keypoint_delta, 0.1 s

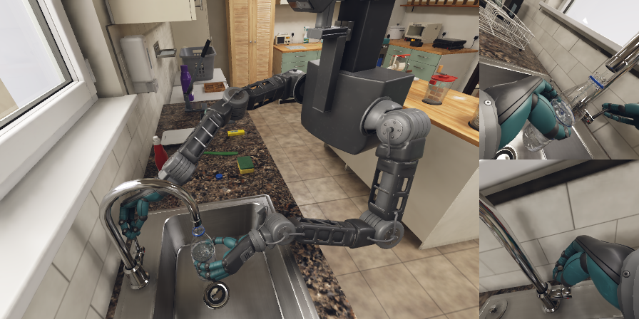R -315 511 386, -10 67 -74, -99 -1 12, 0, tips 16 40 124, 20 45 121, 4 53 126, -11 41 117. L -116 570 363, -93 26 26, 26 -1 97, 56, tips 15 -11 124, 21 -82 125, 4 -82 125, -12 -82 122. Base. Camera 648, -2 57 82, 100 3 0

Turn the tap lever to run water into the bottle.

R484501504508503502508505502t509536480i499488493m502475482r500502502 L500500501495499486503499514t502471495i500516498m500510498r500503500 B500500500
